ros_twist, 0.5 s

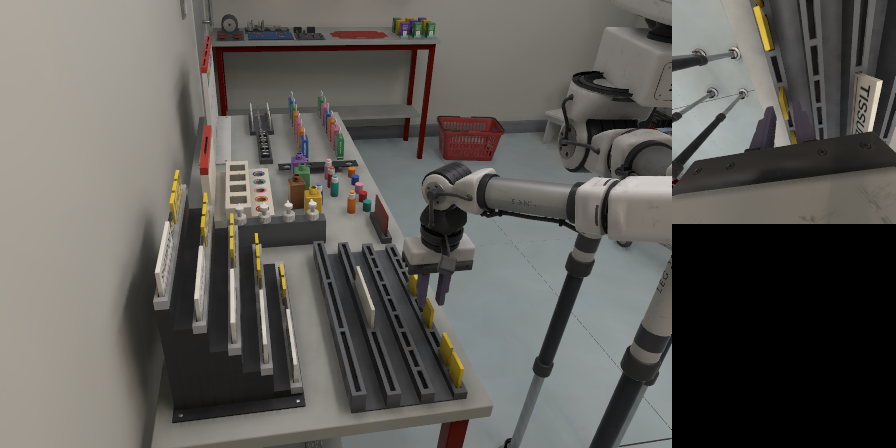R 514 141 72, 0 -1 -100, 98 22 0, 24. Base. Camera 661 870 656, 3 -86 -52, -100 -5 3

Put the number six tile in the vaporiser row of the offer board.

twist: {linear: {x: 0.000, y: -0.001, z: -0.052}, angular: {x: 0.00, y: 0.00, z: 0.00}}
gripper: {position: 0.024}
cmd_vel: {linear: {x: 0.000, y: 0.000}, angular: {z: 0.000}}
